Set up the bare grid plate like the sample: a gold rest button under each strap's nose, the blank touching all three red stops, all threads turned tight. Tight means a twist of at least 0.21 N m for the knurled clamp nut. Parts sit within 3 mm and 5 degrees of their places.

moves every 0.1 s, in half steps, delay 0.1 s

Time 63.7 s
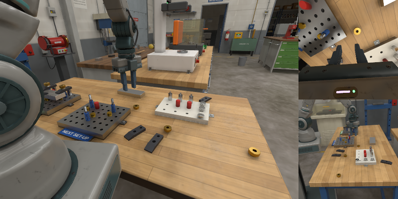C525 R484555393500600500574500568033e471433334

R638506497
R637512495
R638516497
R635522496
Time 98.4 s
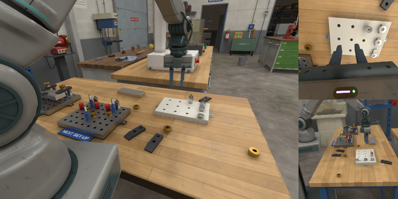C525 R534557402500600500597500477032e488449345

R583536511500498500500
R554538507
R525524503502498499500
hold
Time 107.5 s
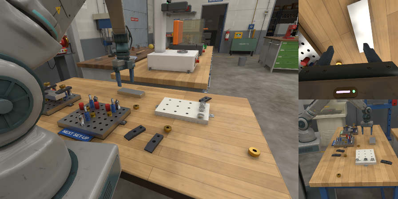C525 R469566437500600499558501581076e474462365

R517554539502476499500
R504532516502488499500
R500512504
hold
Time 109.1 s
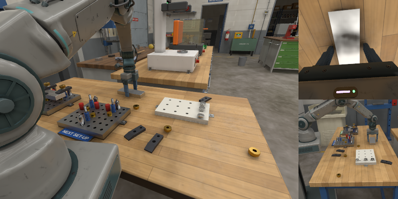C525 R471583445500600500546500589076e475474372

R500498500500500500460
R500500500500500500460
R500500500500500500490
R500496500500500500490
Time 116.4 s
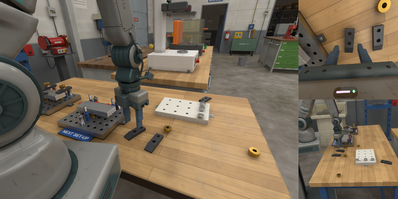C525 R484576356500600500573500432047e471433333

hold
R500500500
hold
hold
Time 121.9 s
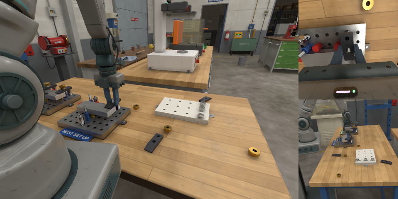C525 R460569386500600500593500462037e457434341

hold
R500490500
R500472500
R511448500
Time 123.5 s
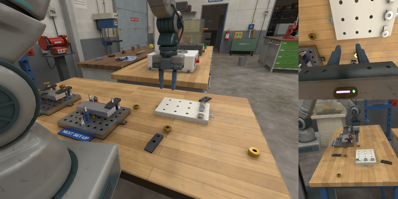C525 R523554387499600500593501462037e483438333

R629536501
R621546499499500498500
R610558501e577570518
R584564502
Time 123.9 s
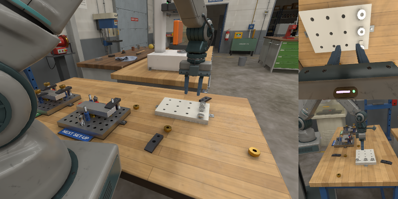C525 R547563387500600500593500462037e498450338

R554564501
R524546502
R505524502
R501504502
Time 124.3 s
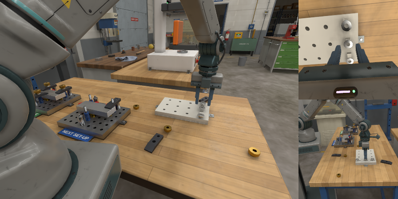C525 R555572387500600500593500462037e505458340

hold
hold
R500506500
R500512500
R500522500
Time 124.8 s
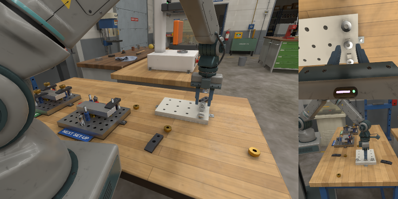C525 R555573387500600500593500462037e505459340

R500526500
R500520500
hold
hold
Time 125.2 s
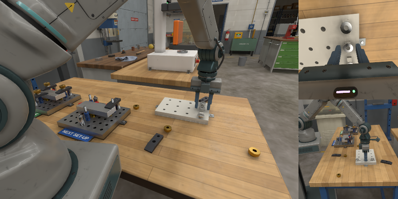C525 R555577387500600500593500462037e506461341

R500498500500500500463
R500500500
hold
hold
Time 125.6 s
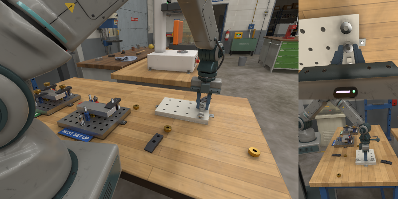C525 R555577387500600500593500462025e506461341

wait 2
R497484499500494500500
R489464500500486500500
R461444500500474500500
R429436499500464500500
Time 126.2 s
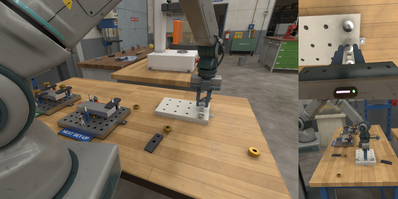C525 R552571387500600500596500471025e504456339

R396440501500458500500
R378448499500454500500
R367462499498454501500
R364470498498452501500
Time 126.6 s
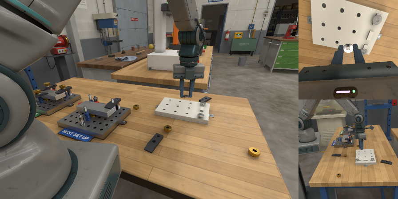C525 R529561387501600500600499501025e491442333

R363478498499452503500
R363482498499452503500
R363486498500454500500
R361488499500454500500
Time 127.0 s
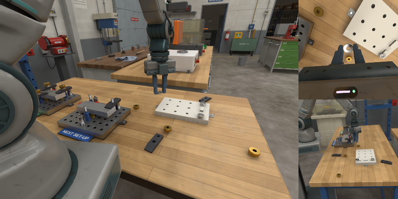C525 R502557386500600500594500533025e478434330

R359494500500452500500
R361498499499452503500
R365506500499456503500
R376510500500460500500
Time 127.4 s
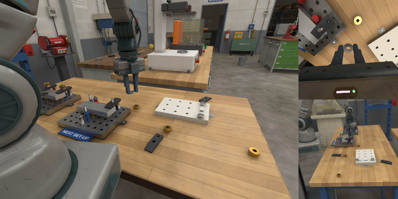C525 R474556386500600500579500562025e468430329

R402518501500468500500
R434522499500478500500
R468518499
hold
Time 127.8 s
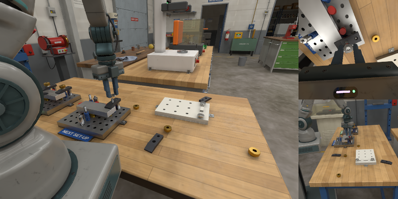C525 R459560386501600500567500574025e463431332

R500500500501500502500
hold
hold
hold
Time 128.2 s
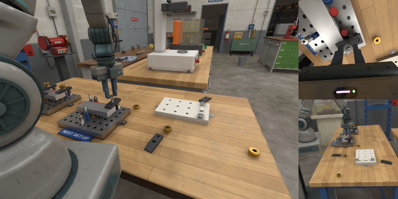C525 R459560386500600500567500574025e464431332

R500504500
R502510499
R502514499
R500512500
R500510500
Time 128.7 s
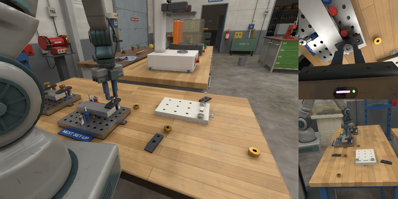C525 R459562386500600500568500574025e464432334

R500510500
hold
hold
hold
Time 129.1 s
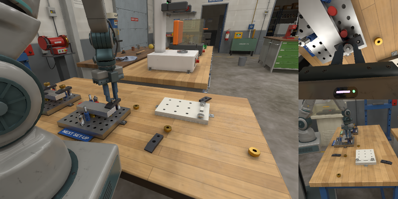C525 R459564386500600500567500574025e465433335

R500506500
R500512500
R500516500
R500512500500500500510
hold
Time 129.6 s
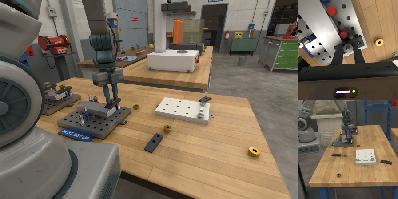C525 R459566386500600500567500574027e465434337

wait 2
R499502498
R499490498
R503474497500498500500
R520458490500488500500
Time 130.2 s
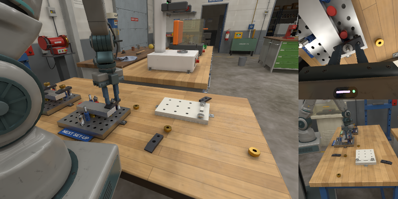C525 R459565385500600500567500574035e465433335

R544452479499476498503
R572464464499456498500
R594482454500438500506
R604500448498426501500
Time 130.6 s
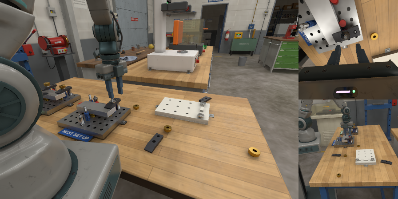C525 R469557381500600500550499587041e469429324

R607508449498420501503e564504459
R604516448497416499500
R604524448499416498500
R602534449500416500500
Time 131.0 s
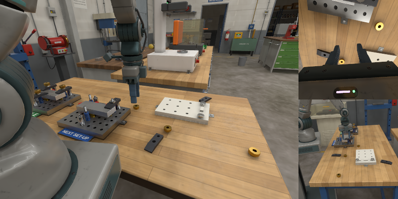C525 R490559371500600500497500600044e482431317

R598542453500416500500
R589554458500420500500
R575562465499428498500
R547560476499444498500
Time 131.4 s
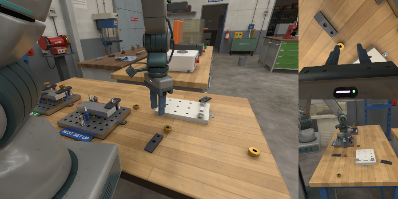C525 R509568362499600500444499583044e498438312

R525548486499462498500
R507528495500480500500
R502510499
hold
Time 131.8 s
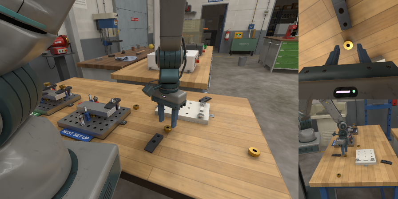C525 R514576359499600500426500567044e504443313

hold
hold
R501516502
R501530502
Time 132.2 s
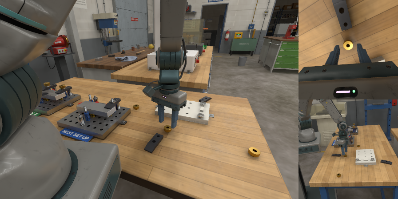C525 R514576359499600500426500567044e504443314

R501536502
R502532499
R500518500
R500508500
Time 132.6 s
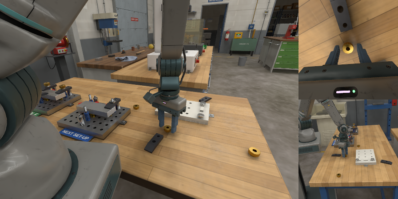C525 R514583359499600500426500567044e507447318

hold
R500500500500500500460
R500500500500500500460
R500500500500500500460
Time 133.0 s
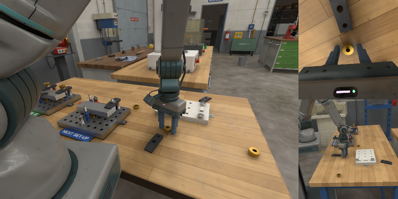C525 R514583360499600500426500567030e507447318

R499500498500498500490
R500500500500498500490
R500500500500500500490
hold
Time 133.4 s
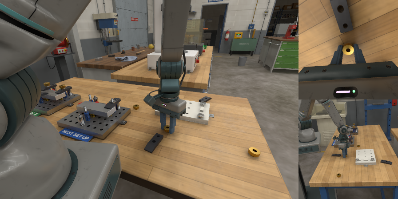C525 R514583359499600500426500567027e507447318

hold
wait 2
R498482501500494500500
R494462502500486500500
R478434508500474500500
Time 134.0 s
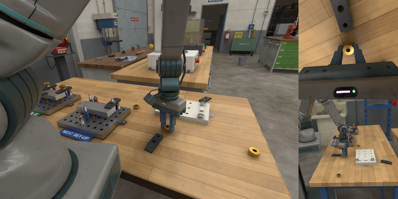C525 R514580360500600500423500564027e506445316

R458418520500464500500
R430414535500458500500
R407424543500454500500
R391440552500452500500
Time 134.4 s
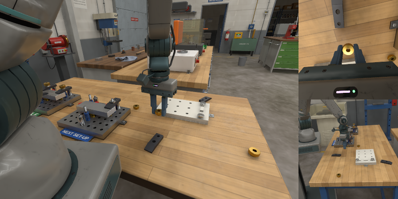C525 R501564365500600500409500541027e496437311

R386452556500452500500
R381466558499452503500
R378476557499452503500
R381488558501454502500
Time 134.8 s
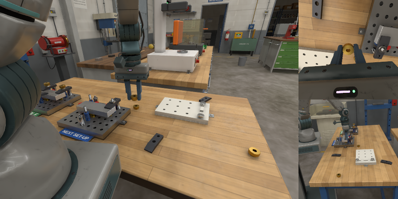C525 R478556376500600500400500508027e489434316

R390500554500460500500
R415514541500470500500
R443522526500478500500
R473518512
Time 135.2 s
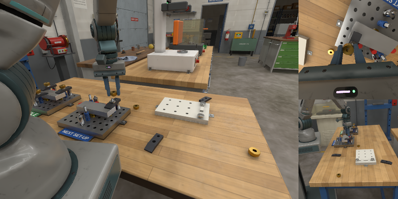C525 R460558384500600499401500485027e487437328

hold
hold
R502498499
hold
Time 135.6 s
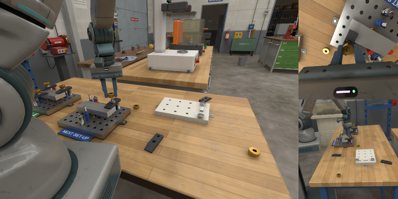C525 R459559385500600500401500484027e487438330

hold
R501506502
R501512502
R501514502
R500512500
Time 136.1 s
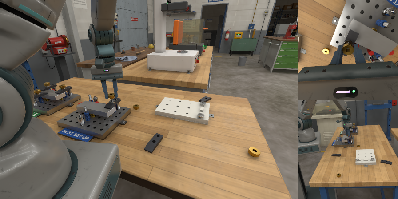C525 R459561385500600500401500484027e487439331

R500510500
R500510500500506500500
R500506500500544500500
R500502500502586499500
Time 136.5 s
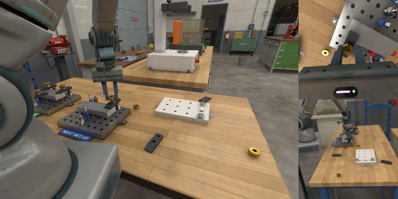C525 R459563385500600500400500494027e486439332

R500502500502610499500
R500502500503616501500
R500502500501618502500
R500502500500618500500
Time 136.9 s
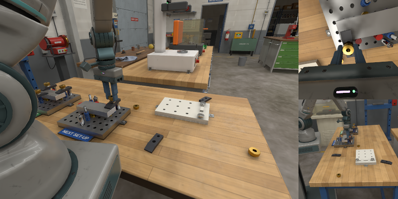C525 R459563385500600500425500566027e478436333

R500502500500616500500
R500502500502616499500
R500502500502616499500
R500502500503616501500
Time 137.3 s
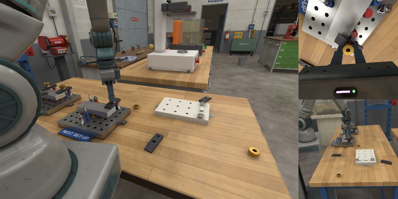C525 R460563385500600500495500600027e469433334

R501502502501616502500
R501502502501616502500
R501502502502616499500
R501502502502616499500
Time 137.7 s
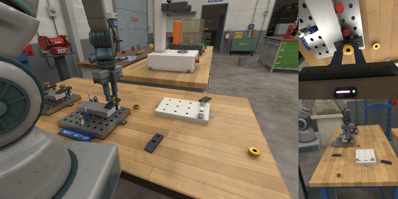C525 R460563385500600500568500573027e463432335

R501502502500616500500
R501502502502616499500
R503502501502616499500
R502502499503618501500
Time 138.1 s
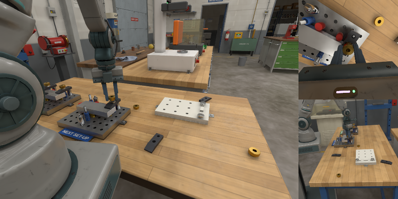C525 R460563385500600500600500502027e456431336

R502502499500618500500
R502502499500616500500
R502500499500616500500
R502500499500616500500
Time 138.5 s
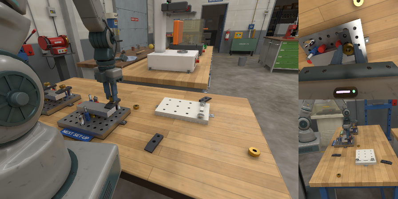C525 R460563385500600500571500429027e450431337

R502500499501616502500
R502502499501616502500
R502502499500616500500
R502502499500616500500
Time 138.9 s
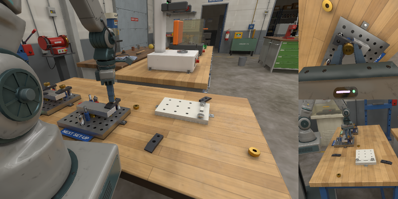C525 R460563385500600500498500400027e444432338

R502502499500616500500
R500502500500616500500
R500502500500616500500
R500502500500616500500
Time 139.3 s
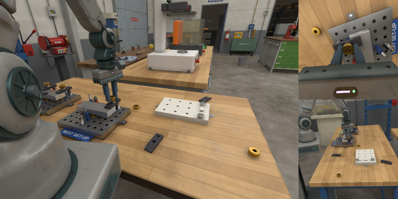C525 R460563385500600500427500432027e437433339

R500502500500616500500
R500502500500616500500
R500502500500616500500
R500502500500608500500
